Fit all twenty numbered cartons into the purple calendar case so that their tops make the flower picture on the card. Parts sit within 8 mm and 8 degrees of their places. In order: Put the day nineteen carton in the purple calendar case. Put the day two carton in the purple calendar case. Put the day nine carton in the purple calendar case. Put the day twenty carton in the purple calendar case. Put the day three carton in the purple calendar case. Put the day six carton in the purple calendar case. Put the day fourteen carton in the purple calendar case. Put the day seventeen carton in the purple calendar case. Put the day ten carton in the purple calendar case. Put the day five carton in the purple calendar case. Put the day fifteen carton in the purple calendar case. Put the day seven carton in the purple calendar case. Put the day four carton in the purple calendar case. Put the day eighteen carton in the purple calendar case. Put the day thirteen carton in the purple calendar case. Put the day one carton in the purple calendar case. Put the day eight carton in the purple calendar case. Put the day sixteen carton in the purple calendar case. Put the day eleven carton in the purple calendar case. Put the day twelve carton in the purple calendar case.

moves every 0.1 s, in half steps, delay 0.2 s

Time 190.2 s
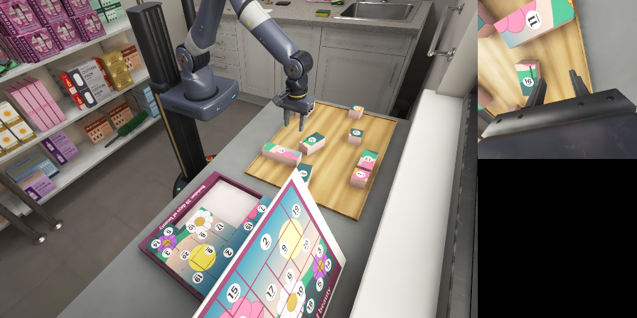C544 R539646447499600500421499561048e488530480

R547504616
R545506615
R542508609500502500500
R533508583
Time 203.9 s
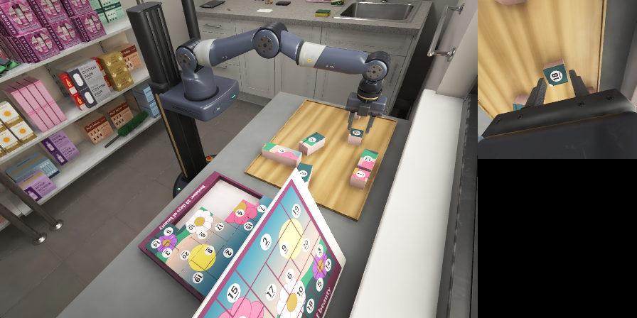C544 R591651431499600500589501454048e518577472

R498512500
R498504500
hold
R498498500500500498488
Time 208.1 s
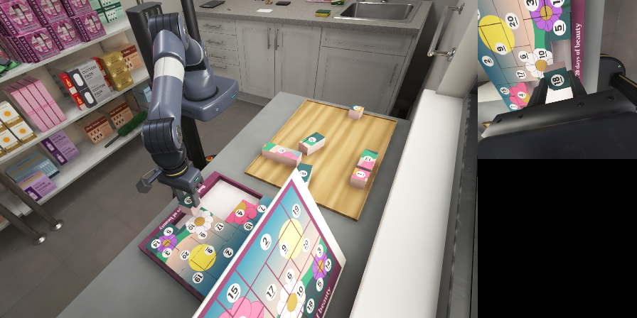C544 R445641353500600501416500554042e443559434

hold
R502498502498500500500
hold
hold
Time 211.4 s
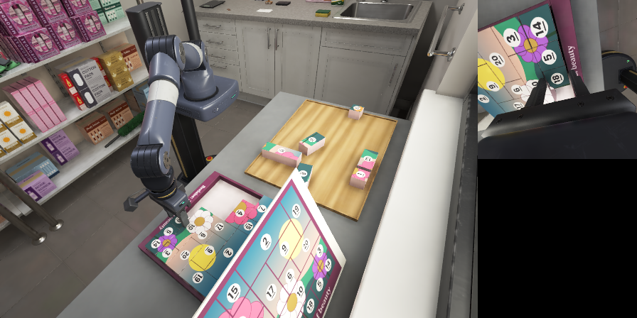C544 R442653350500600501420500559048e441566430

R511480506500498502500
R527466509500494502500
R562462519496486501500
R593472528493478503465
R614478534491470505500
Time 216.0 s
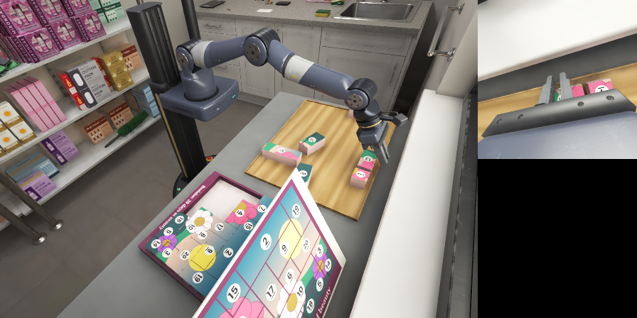C544 R598652391541587472444499417013e510579459

R496518499
R493510503
R489500506
R484496509
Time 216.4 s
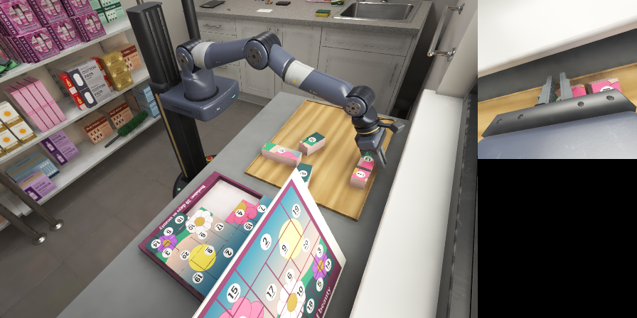C544 R598656392541587473444500417013e510581459

R482498513
R479498515
R479498515
R478498512
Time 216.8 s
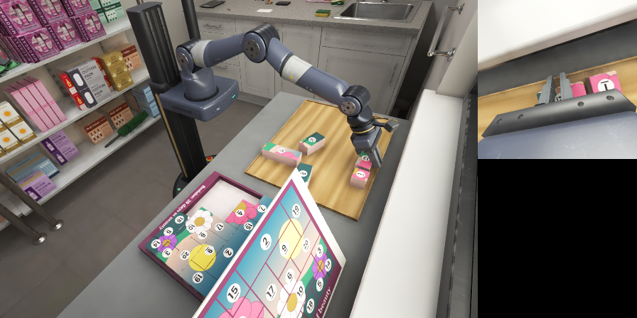C544 R595656394541587472444500417013e509574460

R478498512
R479498515
R479500515
R480498513
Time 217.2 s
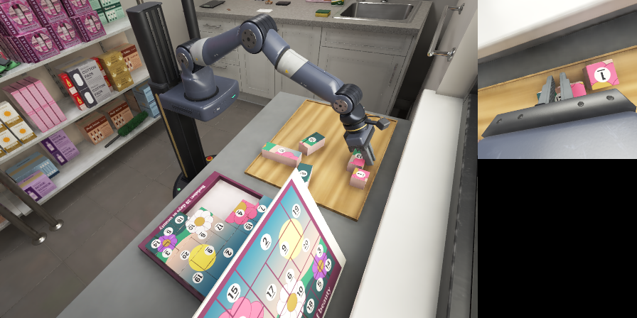C544 R590656397541587472444500417013e507567461

R480498511
hold
hold
R500500500
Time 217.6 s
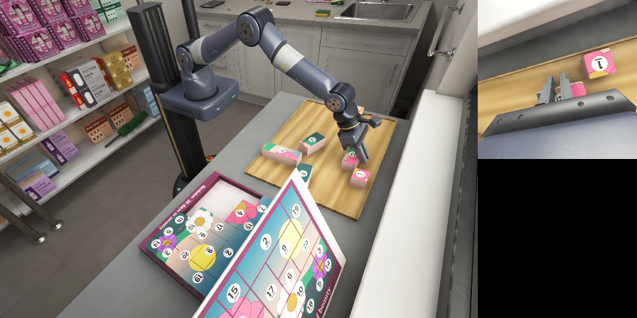C544 R587655399541587472444500417013e505563462

hold
hold
hold
R498476500
R498458502
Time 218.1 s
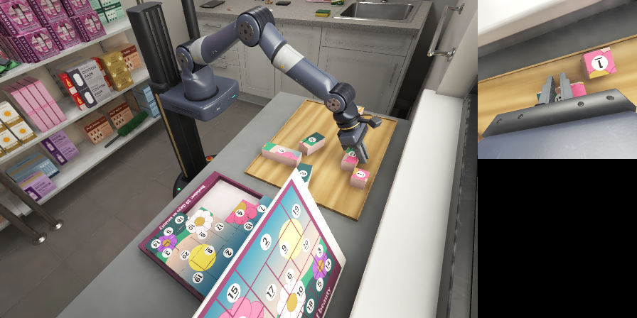C544 R587656399541587473444500417013e506563462

R491454505505500507500
R484464511511500516540
R477478514519500530540
R470494519524500539540
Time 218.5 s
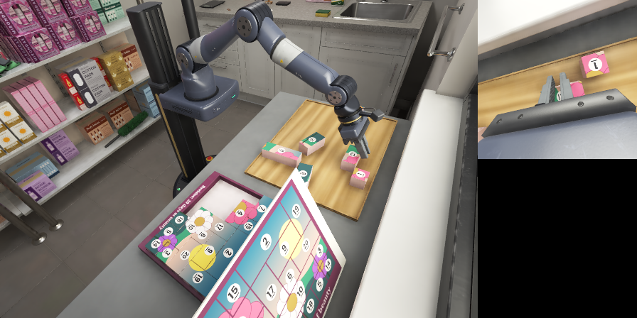C544 R586647400536590476444500417016e504560463

R470508519523500534540
R473512518518500525540
R482510509510500514540
R493504503503500505540
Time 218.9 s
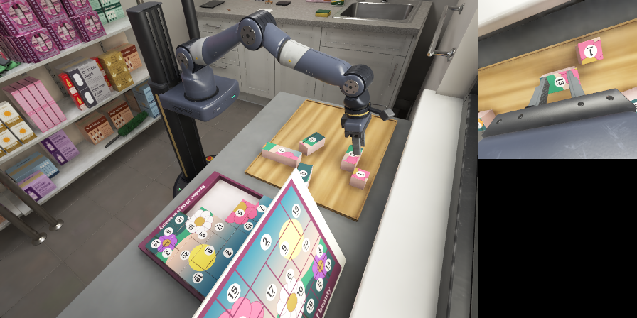C544 R580648404513599491445500417052e508570461

R498500502500500502534
hold
hold
hold
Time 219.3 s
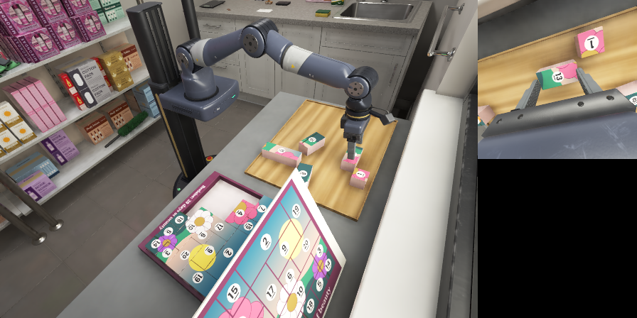C544 R579648404511599492445500417083e509572460

hold
R498510500
R498522500500500498500
R498526500
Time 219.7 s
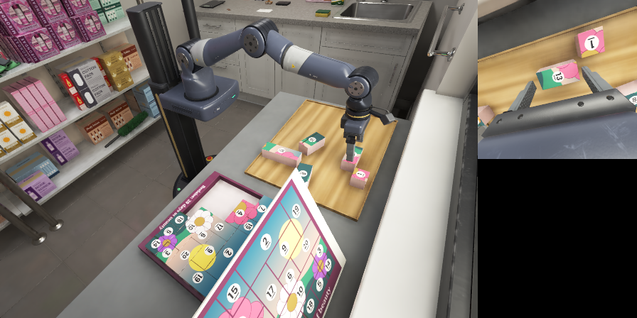C544 R579649404511599492445500417095e509572460

R498522500
R498512502
R498502502
hold
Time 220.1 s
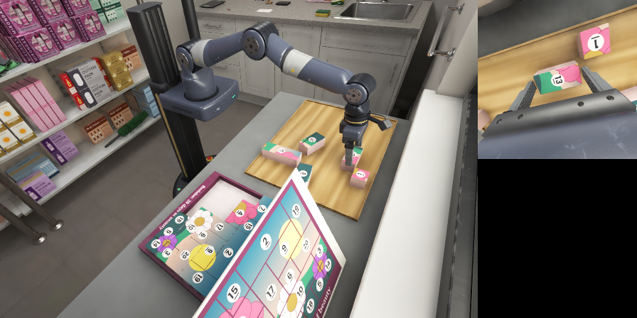C544 R579654404511599493445500417095e509574460

R498498500500500500486
hold
hold
R498500502
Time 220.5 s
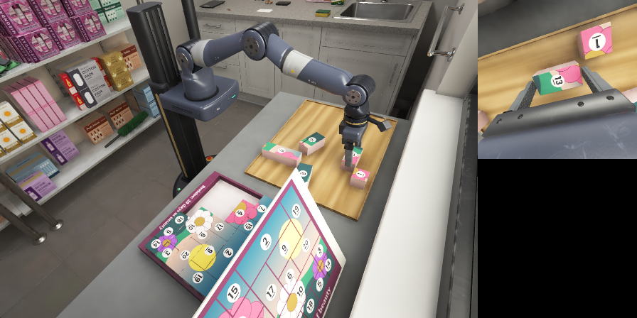C544 R579654404511599493445500417088e509574460

hold
hold
R498478502500500500490
R498456502
R496438499
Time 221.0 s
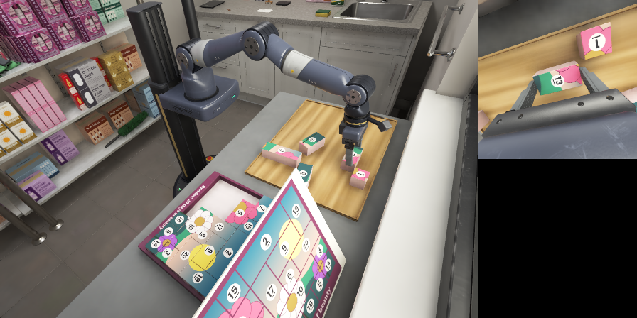C544 R579654404511599493445500417087e509573460

R489438496502498500500
R464448486500490500500
R435468475500480500500
R409478464500470500500
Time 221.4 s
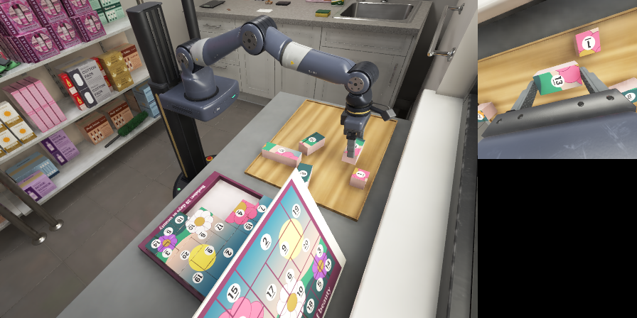C544 R578642403511599493446501416086e506566460

R395488460500464500500
R388492457500458500500
R388494457500456500500
R386496456500454500500
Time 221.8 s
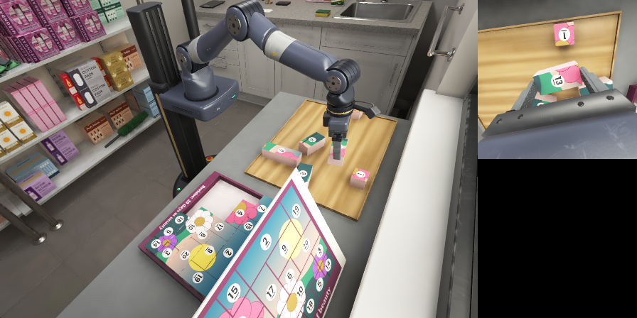C544 R558638395513599496468501405086e493553456

R389498459500452500500
R386498456500450502500
R388498457500450502500
R388500457500450500500
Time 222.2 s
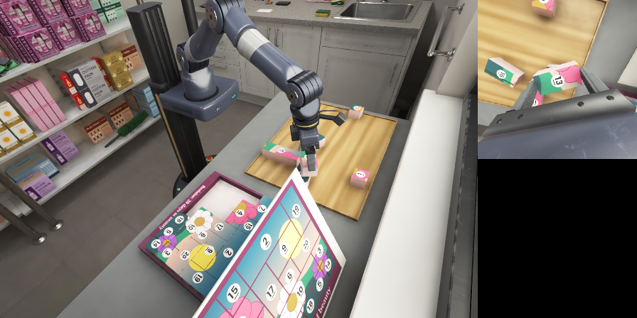C544 R533638386515599501503501400086e480549451

R386500456500448500500
R386502456500448500500
R389502459500452500500
R384504456500454500500
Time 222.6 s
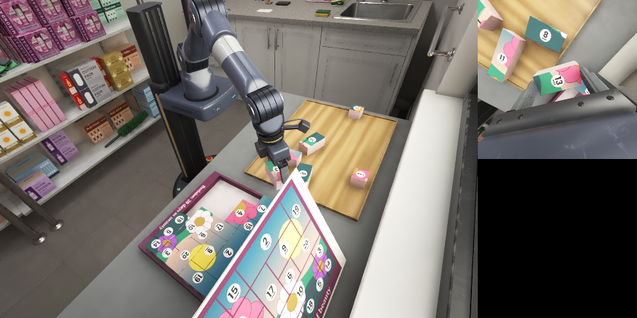C544 R509638376514599507540501408086e469550444

R388504457498456500500
R389506459498458502500
R397506462500464502500
R420508470500474500500
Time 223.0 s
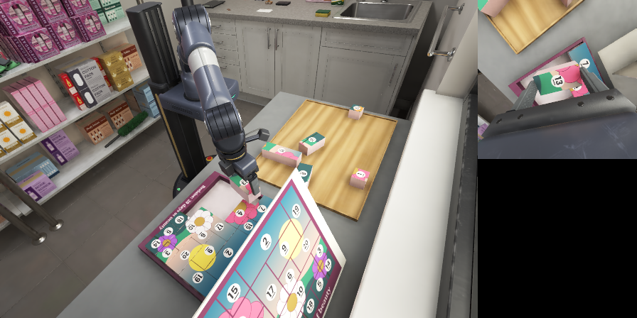C544 R481639366511599511571500430086e458554438

R445508478500484500500
R475504492500492502500
hold
R500498502498500500500
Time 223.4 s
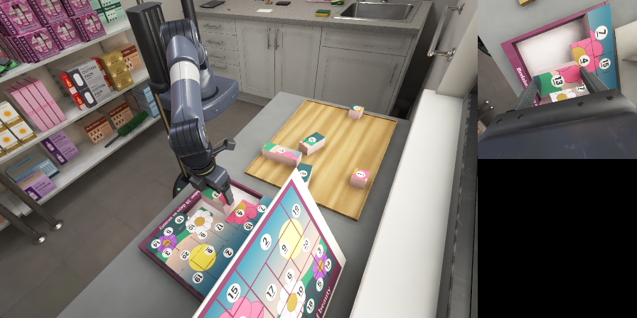C544 R469641361509599513580501440086e452560434

hold
hold
hold
hold
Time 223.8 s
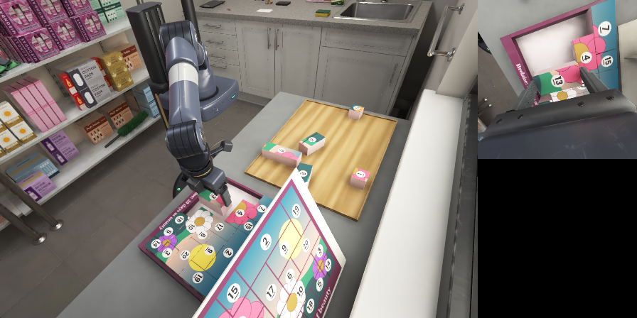C544 R469641361509599512580500441086e452559434

hold
hold
R501498504
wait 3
R500504502
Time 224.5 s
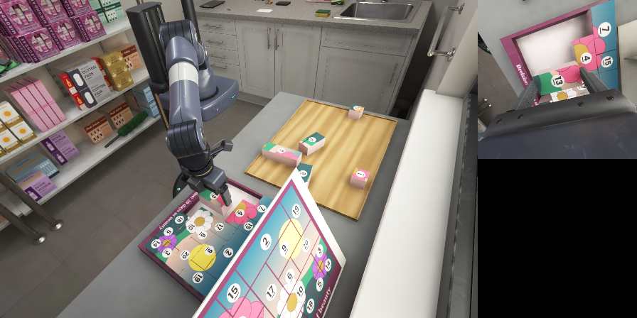C544 R469641361509599512580500441086e452559434

R500510500
R500518500
R500522502
R500528498
R501528494
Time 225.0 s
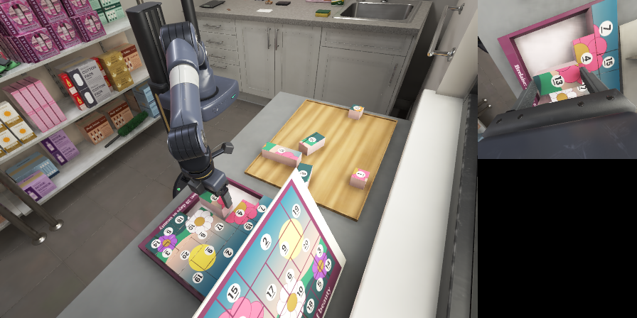C544 R469645361509599513580500441086e453561433

R499526496
R498520498
R500512500
hold
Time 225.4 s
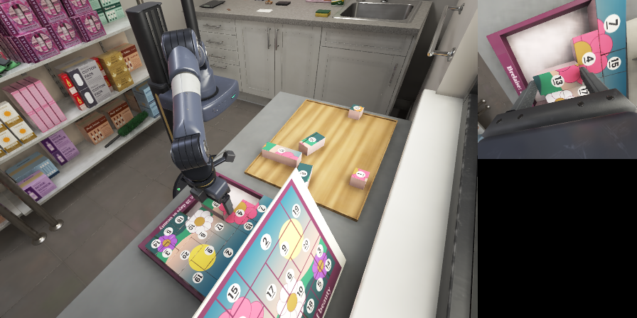C544 R469651360509599512580500441086e453565431

hold
hold
R500498502500500500510
R500498502500500500507
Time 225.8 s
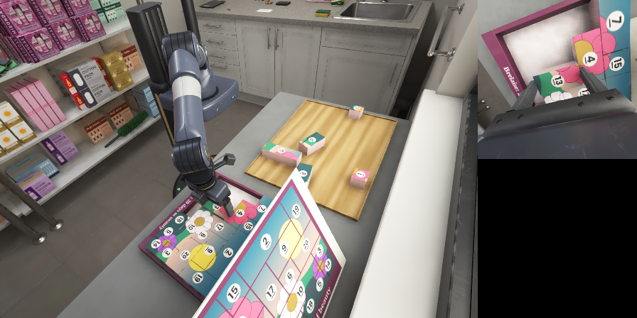C544 R469652359509599512580500441087e453565431

hold
hold
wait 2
R508482503500502500500
R523468508500506500500
